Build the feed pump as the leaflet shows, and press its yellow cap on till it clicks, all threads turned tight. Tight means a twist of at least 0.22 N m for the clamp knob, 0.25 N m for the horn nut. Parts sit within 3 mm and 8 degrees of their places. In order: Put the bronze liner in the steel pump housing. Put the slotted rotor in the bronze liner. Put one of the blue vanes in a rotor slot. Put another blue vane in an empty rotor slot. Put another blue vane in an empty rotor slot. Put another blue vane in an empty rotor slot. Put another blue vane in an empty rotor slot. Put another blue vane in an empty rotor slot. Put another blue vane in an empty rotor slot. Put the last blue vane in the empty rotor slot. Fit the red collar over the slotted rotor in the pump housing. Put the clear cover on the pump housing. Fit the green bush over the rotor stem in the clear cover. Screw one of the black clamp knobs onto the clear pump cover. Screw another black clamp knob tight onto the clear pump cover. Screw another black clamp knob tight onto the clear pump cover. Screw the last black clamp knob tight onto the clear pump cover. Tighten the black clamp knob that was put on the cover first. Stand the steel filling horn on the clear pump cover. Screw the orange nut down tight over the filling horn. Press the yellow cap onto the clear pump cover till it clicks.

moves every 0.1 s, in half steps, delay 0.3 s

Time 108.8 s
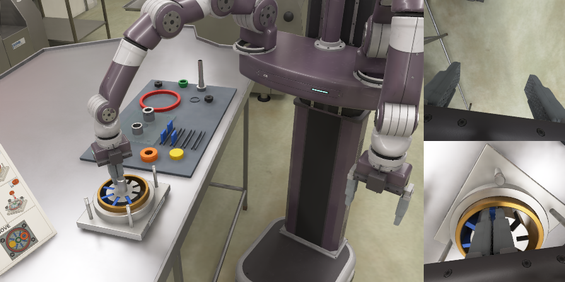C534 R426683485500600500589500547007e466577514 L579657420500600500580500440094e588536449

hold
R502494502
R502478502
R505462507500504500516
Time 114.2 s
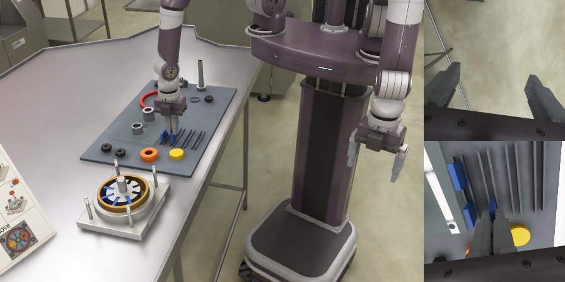C534 R460685551500600500596500470007e480562561 L589657454500600500579500439094e599536483

R493480459500464500500
R493482461498466500500
R493480459498464500500
R495480459500464500500
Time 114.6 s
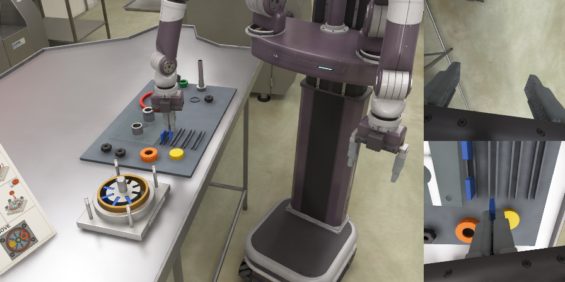C534 R459678543500600501600500494007e484557558 L589657454500600500579500439094e599536483

R493480457500464500500
R493480457500464500500
R491478457498464500500
R493480459498464500500
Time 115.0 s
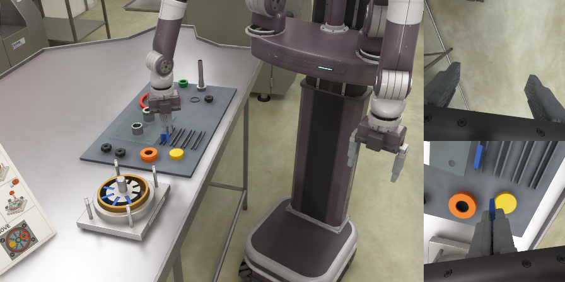C534 R458674534500600501598500521007e486556554 L589657455500600500579500439094e599536483

R491480459500464500500
R491480457500464500500
R494478455498466500500
R494478455498464502500
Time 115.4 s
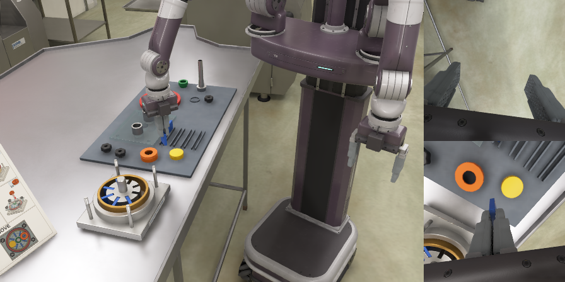C534 R456670524500600500588499547007e487556550 L589657454500600500579500439094e599536483

R493478457500464500500
R492478455500464500500
R492480455500464500500
R491478457498466500500
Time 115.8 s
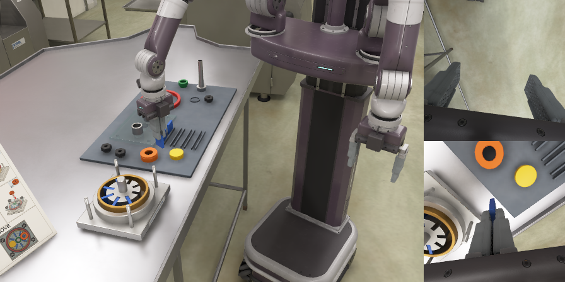C534 R454666514500600500572500569007e489557546 L589657454500600500579500439094e599536483

R493478457498466500500
R493480459500466500500
R494484467500474502500
R497486475498482502500
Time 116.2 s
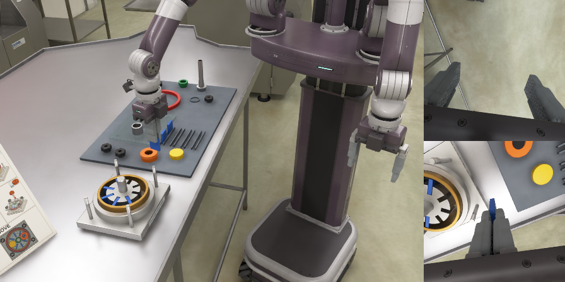C534 R452662504500600501551499586007e489560542 L589657454500600500579500439094e599536483

R498490488498490500500
hold
hold
hold
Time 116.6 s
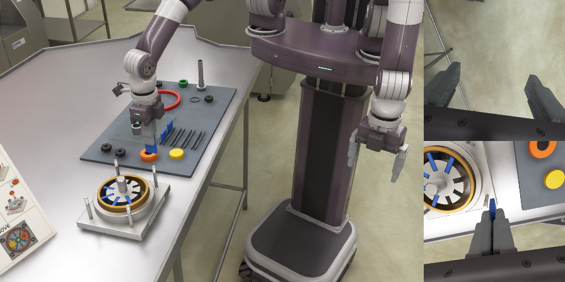C534 R451658496500600500532500595007e490563539 L589657454500600500579500439094e599536483

hold
hold
hold
R499498504
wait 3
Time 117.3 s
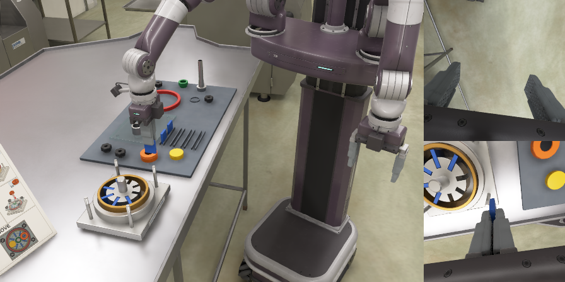C534 R450658495500600500531500595007e490563538 L589657454500600500579500439094e599536483

B504501500
B514505500
B528510500
B539514500
B543516500
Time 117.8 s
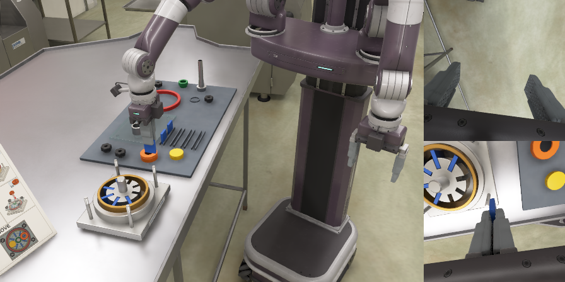C534 R450658495500600500531500595007e489563538 L589657454500600500579500439094e599536482

B541515500
B533512500
B518506500
hold
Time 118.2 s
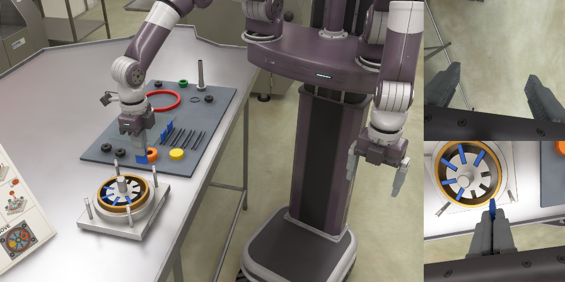C534 R445658480500600500531500595007e485563523 L584657439500600500579500439094e594536467

R504494515
hold
hold
hold
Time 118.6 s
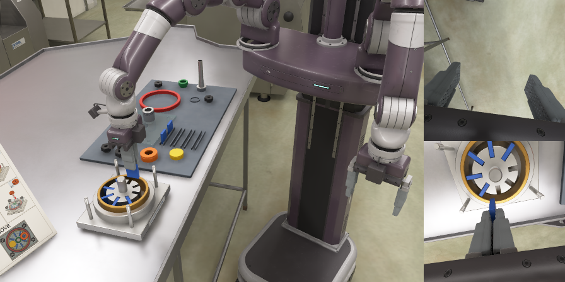C534 R442658469500600501531499595007e482562514 L581657429500600501579500439094e591536458

hold
hold
hold
hold
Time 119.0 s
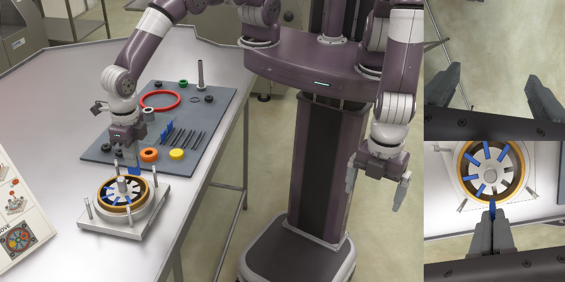C534 R442658471500600500531500595007e482564514 L581657430500600501579500439094e591536458

hold
R502514502
R501532504
R503548506
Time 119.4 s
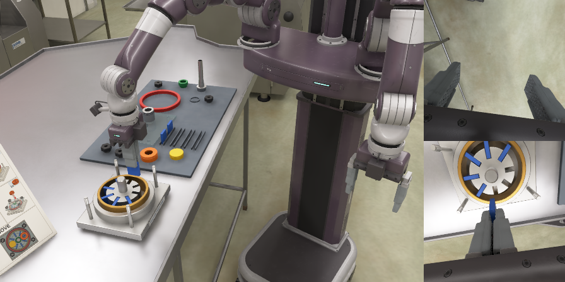C534 R442658471500600500531500595007e482563514 L581657430500600500579500439094e591536458

R503556506
R501550504
R502534502
R502516502
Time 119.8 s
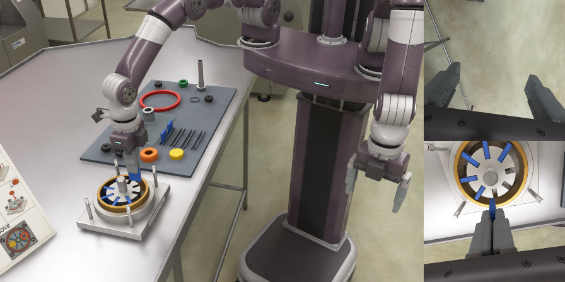C534 R442665471501600501531499595007e481567513 L581657430500600501579500439094e591536458

hold
hold
hold
R500500502500498500500
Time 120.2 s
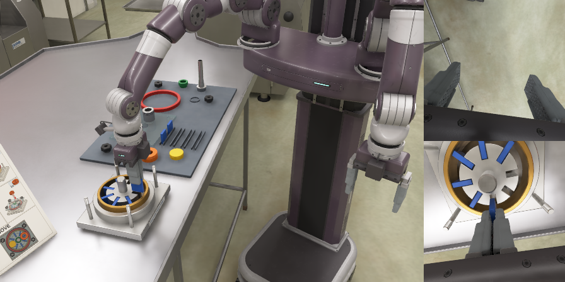C534 R442673471500600500531500595007e480573512 L581657430500600500579500439094e591536458

R498504504
R498506504
R500508502
R502508502
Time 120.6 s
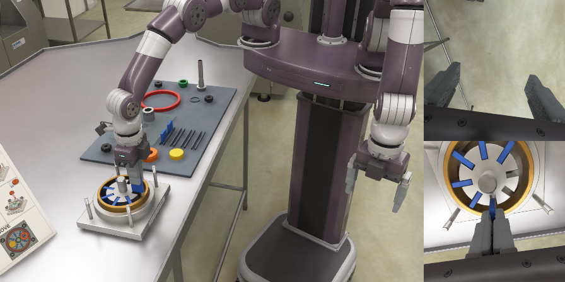C534 R442673472500600500530500595007e480573512 L581657430500600500579500439094e591536458

R502508502
R502508502
R502510502
R502510502
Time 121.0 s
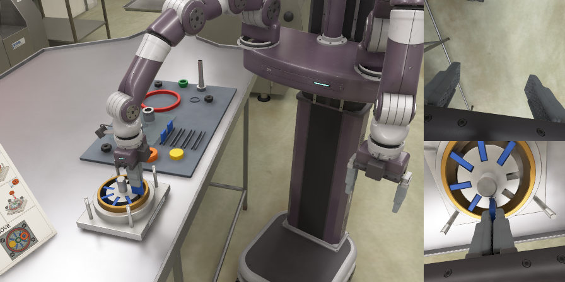C534 R442675472500600500530500595007e479575512 L581657430500600500579500439094e591536458

R502510502
R500508500
R502508500
R502510502
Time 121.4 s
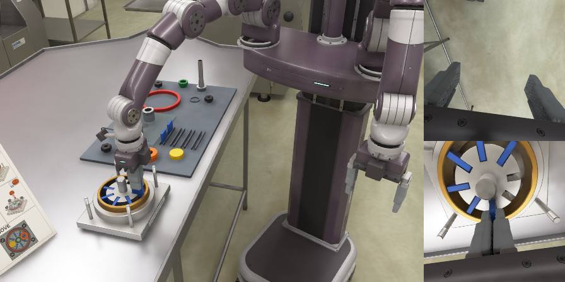C534 R442678472500600500530500595007e479577512 L581657430500600500579500439094e591536458

R502510502
R502510502
R502508502
R502510502
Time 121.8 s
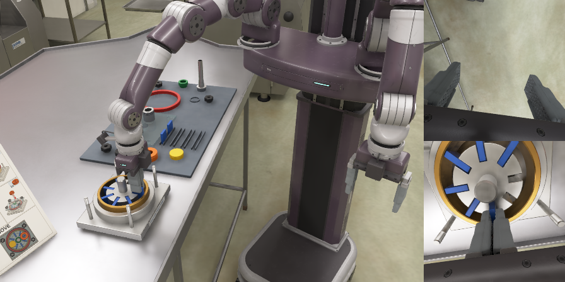C534 R442680472500600500530500595007e479579511 L581657430500600500579500439094e591536458

R502508502
R500504502
hold
R502500500
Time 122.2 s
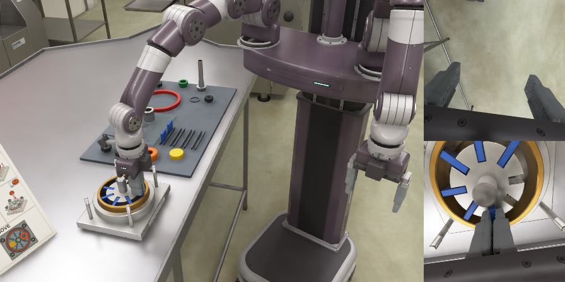C534 R442683472500600500530500595007e479581511 L581657430500600500579500439094e591536458

hold
hold
R502500502500500500510
R502500502500500500507
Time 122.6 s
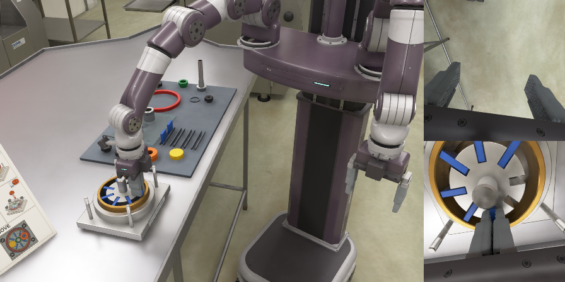C534 R442683472500600500530500595007e479582511 L581657430500600500579500439094e591536458

hold
hold
R502488502
R502470502
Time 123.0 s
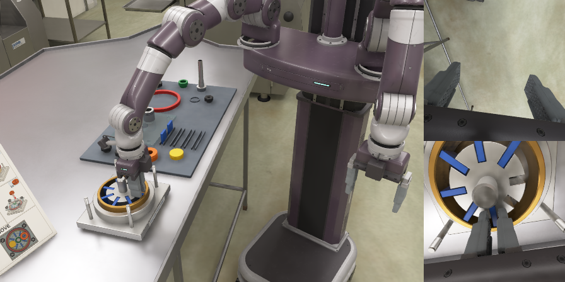C534 R442683472500600500530500595014e479582511 L581657430500600500579500439094e591536458

R501448510498506500500
R502430529500516500500
R504436547500526500516
R507462557500532500500
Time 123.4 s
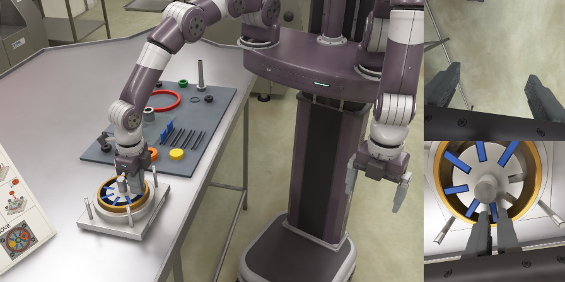C534 R442679472500600500530500595014e479579511 L581657430500600501579500439094e591536458

R506484563500536498500
R504498563502538498500
R504506563502538500500
R506508561500538500500
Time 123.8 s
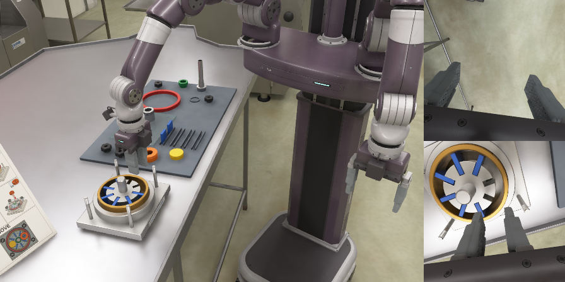C534 R443669482500600499549501587030e480565517 L581657430500600501579500439094e591536458

R506508561500538500500
R506508561500536500500
R506508559500536498500
R505508557502538498500
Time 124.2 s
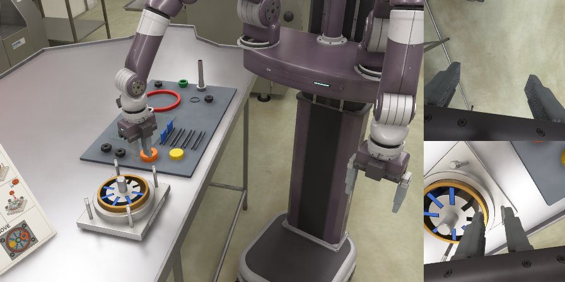C534 R444670495500600500572500569030e478559523 L581657430500600501579500439094e591536458

R504508559502538500500
R505506557500536500500
R507508557500536500500
R505508555502538500500
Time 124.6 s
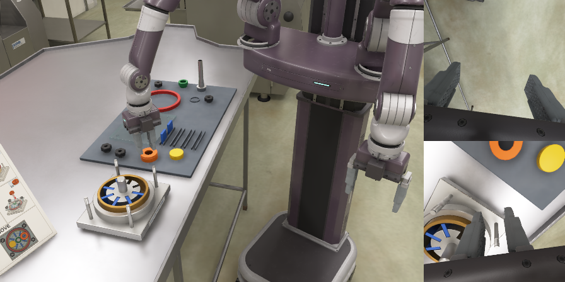C534 R445672508500600500589500546030e476557529 L581657430500600501579500439094e591536458

R505508555502538500500
R505506553500536500500
R507506553500536500500
R505506553500536500500
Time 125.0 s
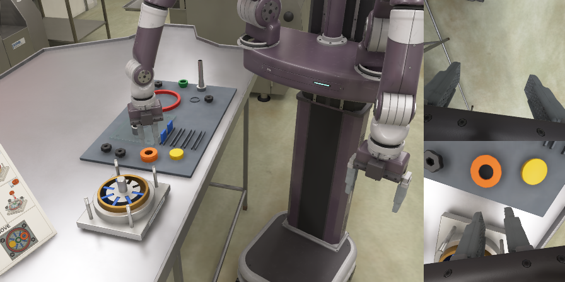C534 R446674520500600500598500519030e475555535 L581657430500600500579500439094e591536458

R505506553500536500500
R506506551502536500500
R504506545502532500500
R504504535500524500500
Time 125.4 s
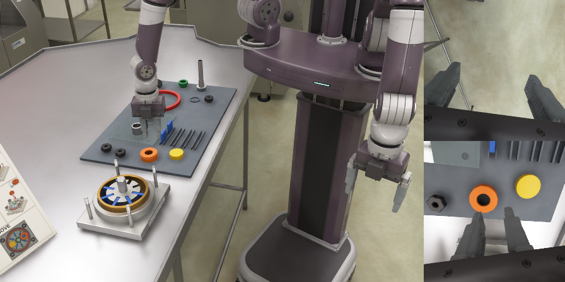C534 R447676531500600500600500491030e473555542 L581657430500600500579500439094e591536458

R503502521500516500500
hold
R502498502
hold
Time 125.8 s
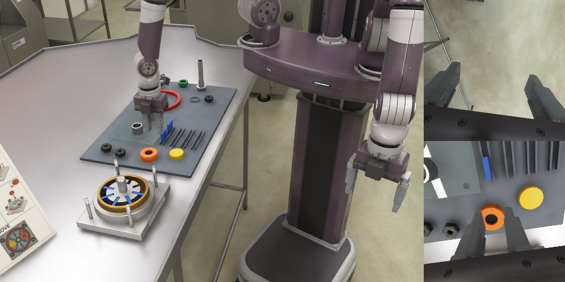C534 R447677540500600500595500470030e471555547 L581657430500600500579500439094e591536458

hold
hold
B499500500
B491497500
R502498502 B478492500
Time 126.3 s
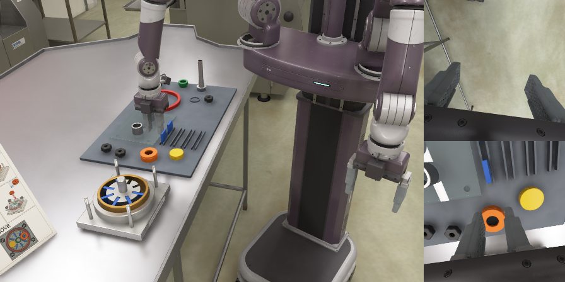C534 R447678540500600500595500469030e471555548 L581657430500600500579500439094e591536458

B464486500
B454483500
B452483499
B457484499
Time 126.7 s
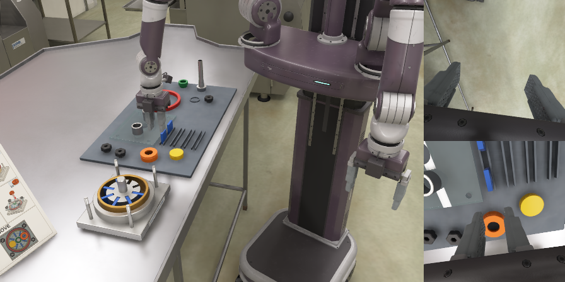C534 R449678545500600501595500469030e472555552 L583658435500600501579500439094e592536462

B469488500
B484494500
hold
hold
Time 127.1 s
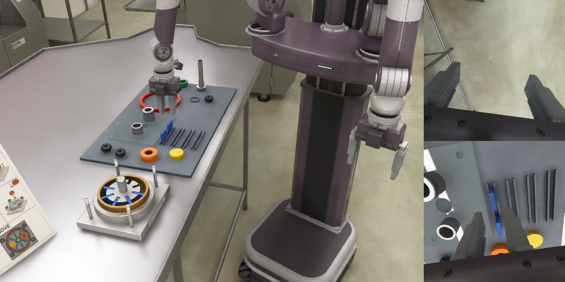C534 R456677568500600499595500468030e479555573 L590656458500600500579500439094e598536482

hold
hold
hold
hold
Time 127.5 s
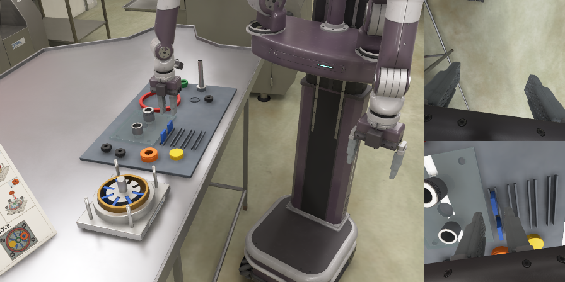C534 R456678568500600500595500469030e480555576 L590657457500600501579500439094e599537486

hold
hold
R500510498500500500497
R502524500500498500500
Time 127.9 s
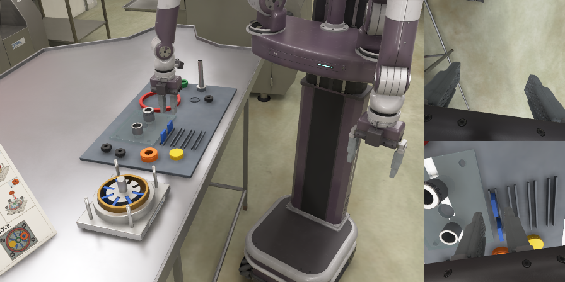C534 R457677569500600500595500468030e480555577 L590657458500600500579500439094e599536486

R502536500500498500497
R500542500
R500536500
R500526500
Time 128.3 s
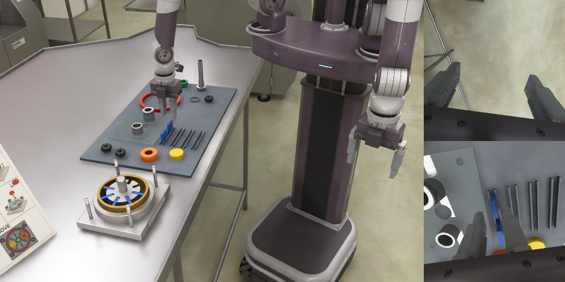C534 R456681569501600500595499469024e479557576 L590657458500600500579500439094e599536486

R502514500
R502502500500498502500
R504498502
R504498502500500500476
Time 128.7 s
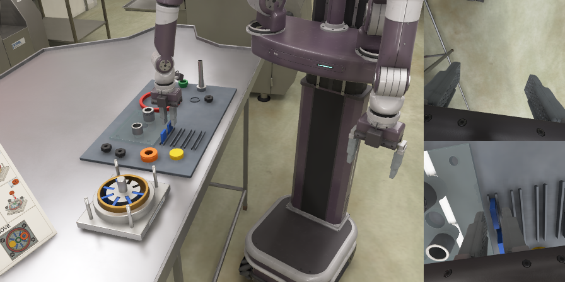C534 R456689568501600500595499469024e476564575 L590657458500600500579500439094e599536486

hold
hold
hold
hold
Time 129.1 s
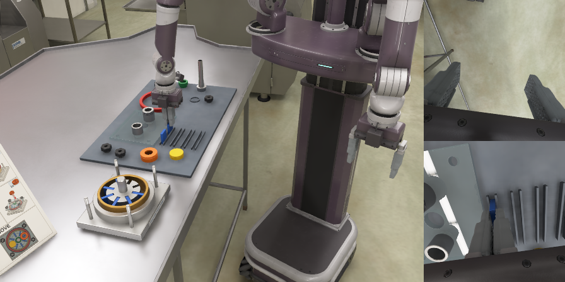C534 R456689568500600500595500470007e476565575 L590657458500600500579500439094e599536486

hold
R500482500
R500464498
R498444486
R496436467500498500500
R490446438500496500500
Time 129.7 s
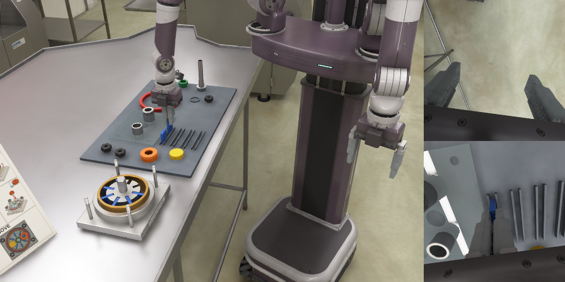C534 R456686568500600500595500470007e476564575 L590657458500600500579500439094e599536486

R484466417500496500500
R483478409
R484480407
R484480405
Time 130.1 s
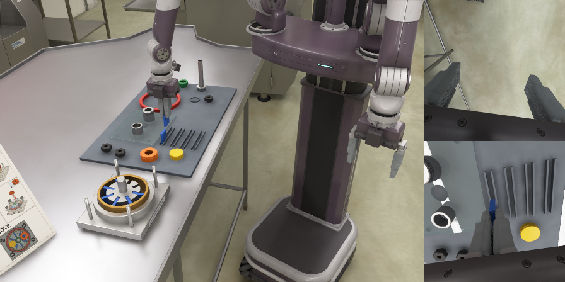C534 R454675558500600501596501472007e481555571 L590657458500600500579500439094e599536486

R484480407
R483482411498502500500
R484484419
R488486438498502500500
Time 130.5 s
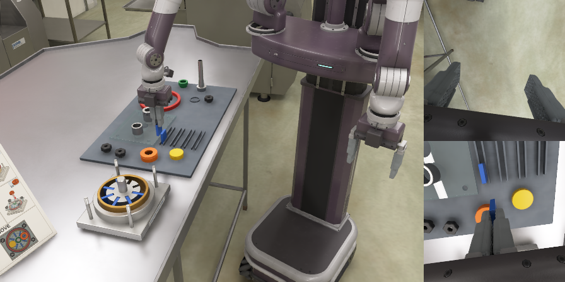C534 R450671538500600501596500472007e484556561 L590657458500600500579500439094e599536486

R493490459498502500500
R496494481
hold
R502498502
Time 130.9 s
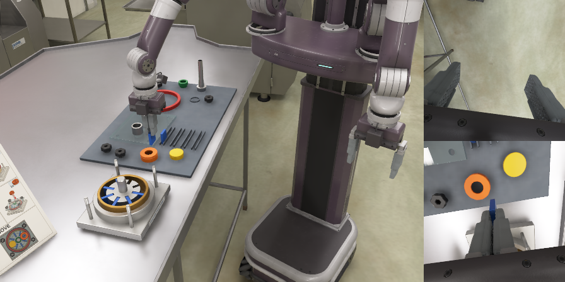C534 R447668522500600501596500471007e485561552 L590657458500600500579500439094e599536486

hold
B501500500
B508503500
B521508500
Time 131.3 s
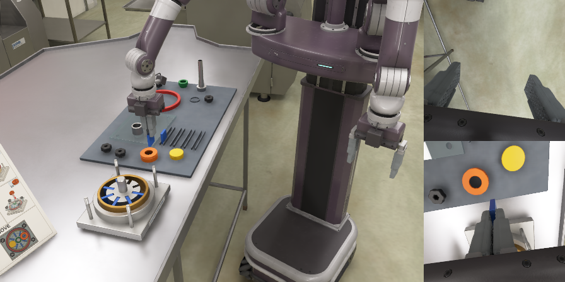C534 R447668520500600500595500470007e485561551 L590657458500600500579500439094e599536486

B534512501
B544516501
B548517501
B546517501
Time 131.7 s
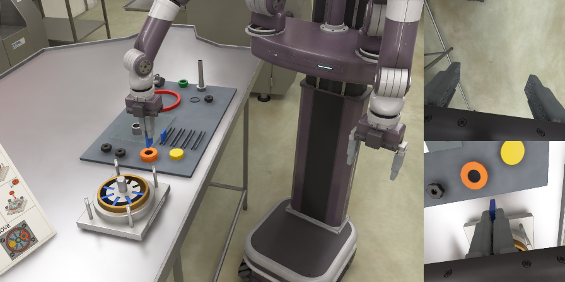C534 R445667516500600500595500470007e484562547 L589656454500600500579500439094e598536482

B539514501
R505494509 B527510501
B513505500
hold
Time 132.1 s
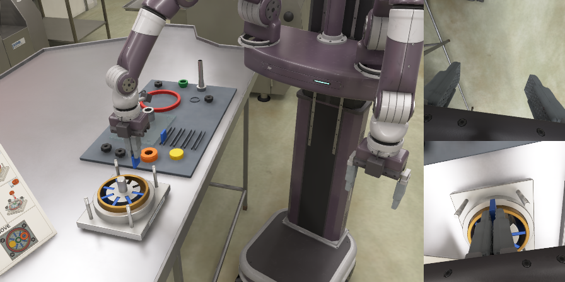C534 R438668492501600501596500471007e477562527 L581657431500600501579500439094e592536462

hold
hold
hold
hold
